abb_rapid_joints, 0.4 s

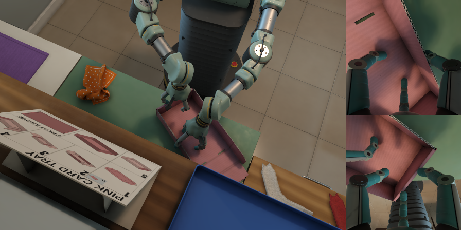R joints 100 8 -106 62 -105 99 -29, 597 -44 85, -1 0 -100, -65 -76 1, 70, tips 0 -43 146, 38 21 147, -37 22 147. L joints 84 4 -85 33 -114 76 -33, 736 38 27, 31 -26 -92, 70 -59 40, 87, tips 0 56 147, 43 -23 146, -44 -22 146. Torso joints 252. Base. Camera 1122 56 1191, -38 -8 -92, -28 96 3
T_ROB_R: MoveAbsJ [99.9,8.5,-105.6,62.5,-105.1,99.4,-28.5], vmax, fine, tool0;
T_ROB_R: g_MoveTo 70.2;
T_ROB_R: Set_thumb [0.0,-43.0,146.3];
T_ROB_R: Set_index [37.5,21.3,146.5];
T_ROB_R: Set_middle [-37.3,21.6,146.7];
T_ROB_L: MoveAbsJ [83.9,3.6,-84.7,33.4,-114.4,76.0,-32.8], vmax, fine, tool0;
T_ROB_L: g_MoveTo 86.9;
T_ROB_L: Set_thumb [0.0,55.5,146.9];
T_ROB_L: Set_index [43.4,-23.3,146.0];
T_ROB_L: Set_middle [-44.2,-22.4,146.2];
Set_torso [252.4];
Set_base [0.0,0.0,0.0];

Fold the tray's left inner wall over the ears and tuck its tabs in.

T_ROB_R: MoveAbsJ [99.4,8.5,-105.4,62.3,-105.3,98.6,-28.2], vmax, fine, tool0;
T_ROB_R: g_MoveTo 70.0;
T_ROB_R: Set_thumb [0.0,-42.8,146.3];
T_ROB_R: Set_index [37.7,21.5,146.0];
T_ROB_R: Set_middle [-37.2,21.6,146.8];
T_ROB_L: MoveAbsJ [82.9,3.3,-84.5,32.8,-114.6,74.5,-32.6], vmax, fine, tool0;
T_ROB_L: g_MoveTo 87.1;
T_ROB_L: Set_thumb [0.0,54.4,147.0];
T_ROB_L: Set_index [43.3,-25.1,146.2];
T_ROB_L: Set_middle [-43.6,-25.5,147.4];
